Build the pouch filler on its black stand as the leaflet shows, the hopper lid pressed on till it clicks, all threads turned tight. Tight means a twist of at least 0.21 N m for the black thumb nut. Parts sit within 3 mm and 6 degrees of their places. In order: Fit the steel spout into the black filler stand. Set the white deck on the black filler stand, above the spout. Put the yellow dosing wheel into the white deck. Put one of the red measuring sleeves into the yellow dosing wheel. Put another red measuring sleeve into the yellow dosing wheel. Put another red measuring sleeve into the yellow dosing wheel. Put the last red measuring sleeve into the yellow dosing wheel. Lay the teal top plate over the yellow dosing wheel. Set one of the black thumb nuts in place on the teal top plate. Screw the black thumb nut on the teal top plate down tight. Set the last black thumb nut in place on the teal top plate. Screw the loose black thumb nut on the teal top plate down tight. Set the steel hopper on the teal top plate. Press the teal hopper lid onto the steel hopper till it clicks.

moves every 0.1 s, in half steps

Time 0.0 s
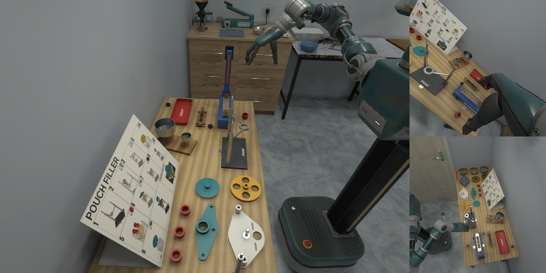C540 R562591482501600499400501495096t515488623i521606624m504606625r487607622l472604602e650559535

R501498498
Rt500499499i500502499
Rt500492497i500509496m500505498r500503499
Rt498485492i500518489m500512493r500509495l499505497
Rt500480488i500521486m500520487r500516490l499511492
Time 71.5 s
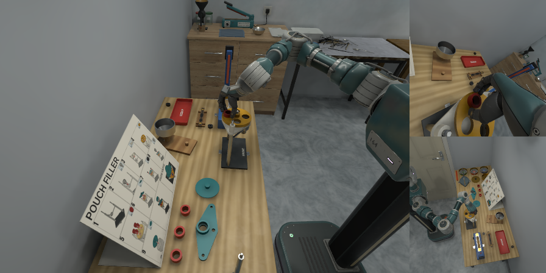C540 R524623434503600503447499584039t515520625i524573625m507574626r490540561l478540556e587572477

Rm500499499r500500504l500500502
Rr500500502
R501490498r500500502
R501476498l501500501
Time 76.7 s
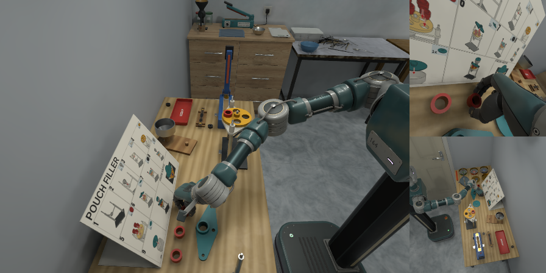C540 R483673356500600500426500568031t515523625i523569625m506570626r490541566l478539559e557605399

Rt501515497i500493499m500497498r500500497l501500497
Ri499492499m500495498
R502498500t501510498i499493499r500500497l501500497
R502484500r500500497l501501498
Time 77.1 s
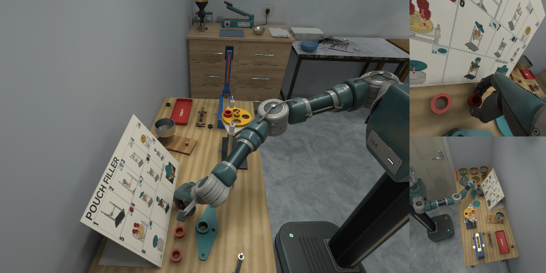C540 R483673356500600500426500568029t515525624i524569626m506570625r490540563l479539556e557605399

R502466500m500496499l501501498
R502434500r500500497l500500498
R504406501
R510382508500504500500r500501497l500500498
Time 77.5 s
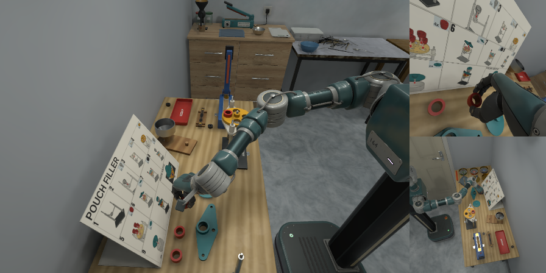C540 R484658357500600500427500568029t515525624i524569626m506570625r490540559l479539554e556598403

R517374520500506498500
R529376534500508498500t502511498i499492498m500495499r500501498l500501498
R541382548500512500500t502513497
R552396561500516500500t502514497i499491498m500494498r499501499l500501499
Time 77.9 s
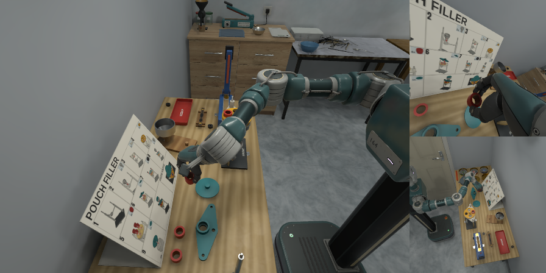C540 R490633365499600500432500573029t515525624i524568626m506569625r490541557l479540551e554584414

R560408574500520500500r499501499l500501499e512440580
R566422584500522498500e521420583
R572432589501522498500r500501499l500501500e533402582
R575438593501522498500e547392579
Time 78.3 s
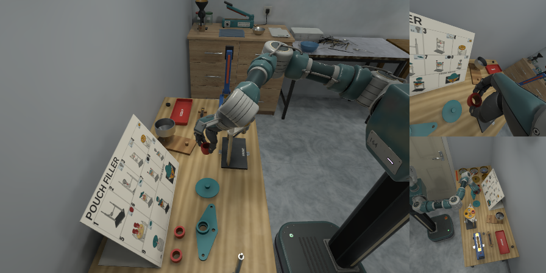C540 R504617383500600500443500582028t515525624i524568626m506569625r490542556l478542551e559568432

R577442594502524500500e557392572
R577442594500526500500e568392566
R577442594500526498500e574408564
R575442595500524498500e580424563
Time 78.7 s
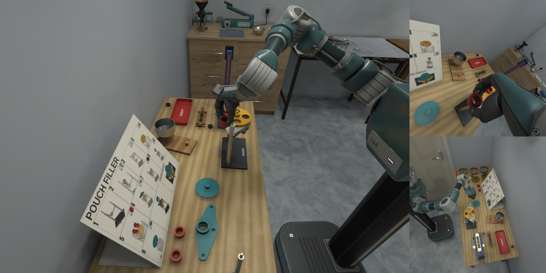C540 R519605403499600500459500591028t515525624i524568626m506569625r490543556l478542551e572547447

R575444595501524498500e579448567
R578450596501526498500e576474574
R578464598501526498500e578484571
R572504591501524498500e570498567
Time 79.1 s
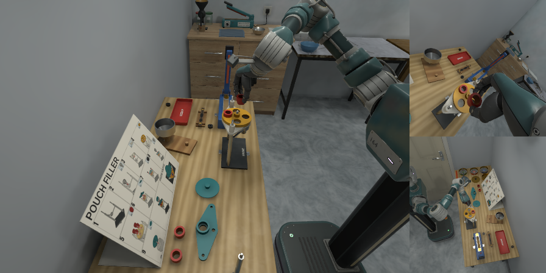C540 R535597423500600500475500597028t515525624i524568626m506569625r490543556l478542551e589539461

R563548577500520500500e552520561
R541586550500514500500e519538545
R520596524e492548527
R505578505501502498500e481540513
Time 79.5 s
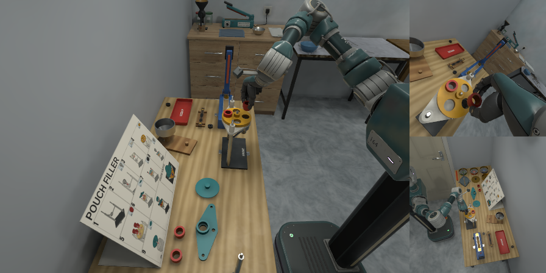C540 R542614432500600500483500599028t515525624i524568626m506569625r490543556l478542551e594545471

R502550500
R503522497
Rt503514496i498491497
hold
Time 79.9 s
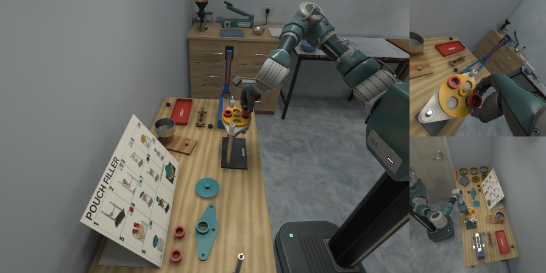C540 R542618432501600500483500599028t516525624i524568625m506569625r490543556l478542551e592548471

hold
hold
R502502500500500502500
R502504501501500504500
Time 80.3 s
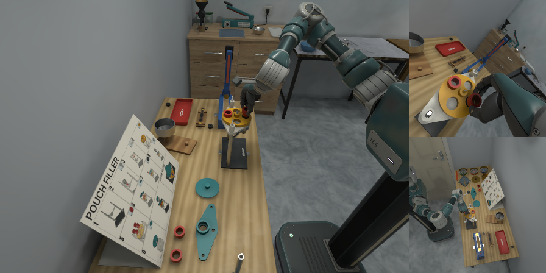C540 R542618432500600500483500599028t516525624i524568625m506569625r490543556l478542551e592548471

R503508503501500506500
R505508503
R502508501500500502500
R502508500
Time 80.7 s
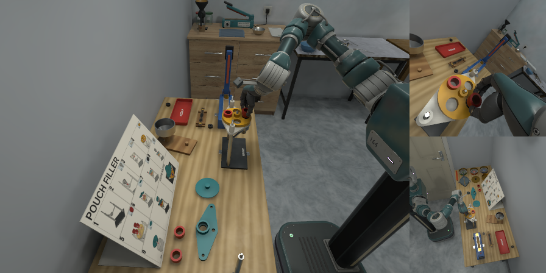C540 R542620433497600501483499599028t516525624i524568625m506569625r490543556l478542551e593549472

R501508498
R503508497t501514497
R503506497
R501506498
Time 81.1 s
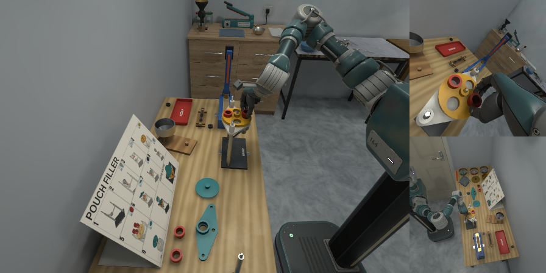C540 R542622433497600501483499599029t516525624i524568625m506569625r490543556l478542551e592550472

R501506498
R501506496
R503504495
R501504498
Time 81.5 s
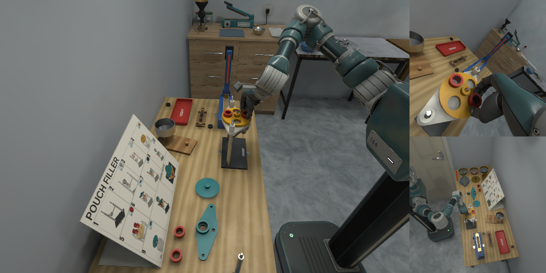C540 R542623433497600501483499599029t516525624i524568625m506569625r490543556l478542551e591550472

hold
hold
hold
Rt500507498i499496499m500498499
Rt501500500i500499500m500499500
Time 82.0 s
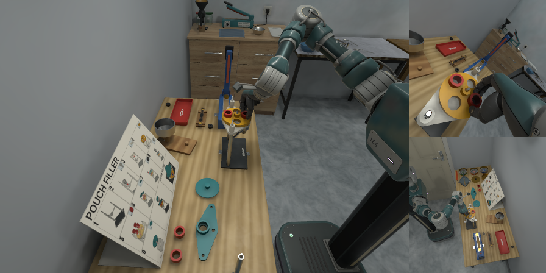C540 R542624433497600501483499599029t515524624i523568625m506569625r490543556l478542551e591551472

Rt500499500i500501500m500501500
Rt500499500i500502500m500502500
Rt500499500i500502500m500503500
Rt500498500i500502500m500503500
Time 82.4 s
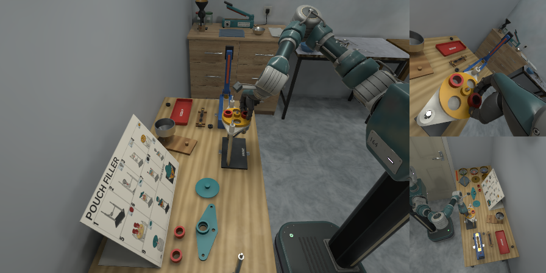C540 R542624433497600501483499599033t516522624i524570625m506571625r490543556l478542551e591551472

Ri500502500
Rr500498503l500500502
Ri500501500r500498507l501498505
Ri500501500r500500505l500499503
Rr500500502l501498505
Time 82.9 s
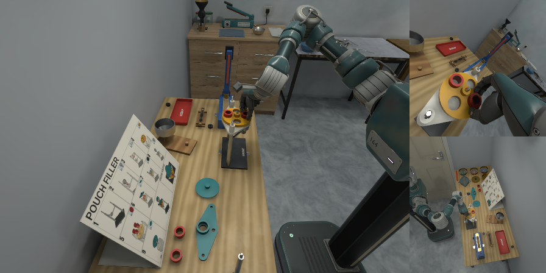C540 R542624433497600501483499599037t515521624i524572625m506573625r490541561l478540555e591551472

Rr500500502
R503490497l501499504
R503476497r500500502l500500502
R501450498r500500502
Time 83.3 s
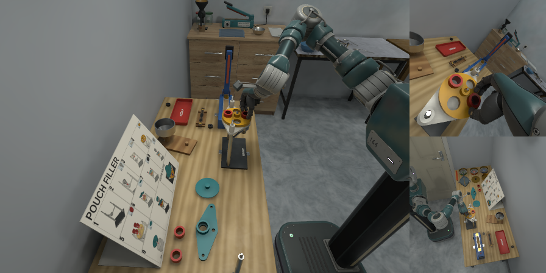C540 R542622433497600501483499599037t515521624i524573625m506573625r490541564l479539559e592550472

R501420496
R487402483500496502500r500500502e516462488
R466404461500488500500r500499501e498454467
R441438438500478500500
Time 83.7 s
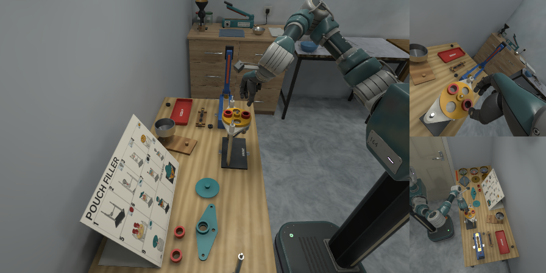C540 R539604430497600500479499598037t515521624i524573625m506573625r490541566l478539559e594543469

R424490420500472500500
R414532412502470500500
R414550412500468500500
R416556412500468500500
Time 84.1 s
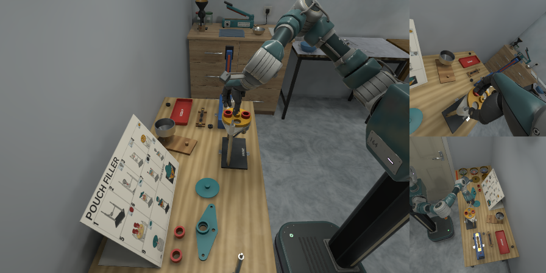C540 R522607413498600500459499591037t516521624i524573625m506573625r490540566l478539559e581542455

R419558413500468500500
R420560411500468500500e440532426
R424562410499466502500e447534427
R430564408500466502500
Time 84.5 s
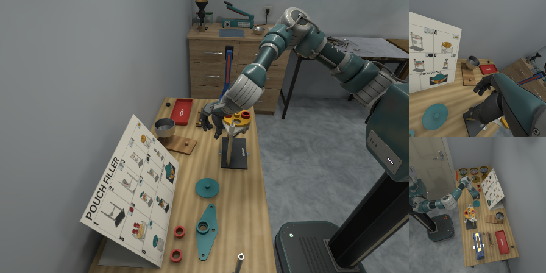C540 R505619394499600500439499580037t516521624i524573625m506573625r490540566l478539559e568548439

R435568405500464500500
R440570401500462500500
R446572400499460502500e461570435
R453576401500458502500e467582440
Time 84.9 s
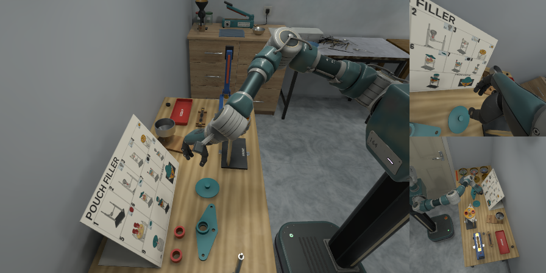C540 R492633374500600500421500561037t516521624i524573625m506573625r490540566l478539559e559559424

R459578401500458500500
R466580397500458500500
R474580395500456502500
R479580400500458502500
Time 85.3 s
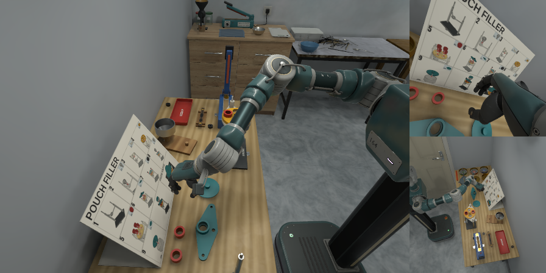C540 R484649353500600500406500534037t516521624i524573625m506573625r490540566l478539559e555574409

R481574408499460502500e499580436
R486560427498468500500
R492542451500478500500e506568466
R498522474500488502500e504550483
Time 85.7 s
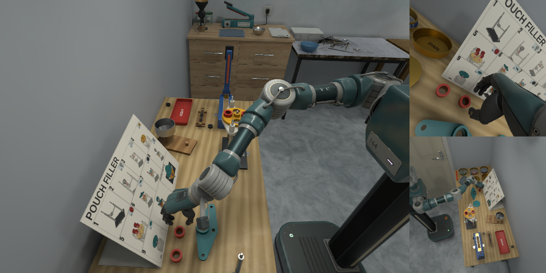C540 R480661338501600500401501511037t516521624i524573625m506573625r490540566l478539559e555588398

R502512491
hold
hold
hold
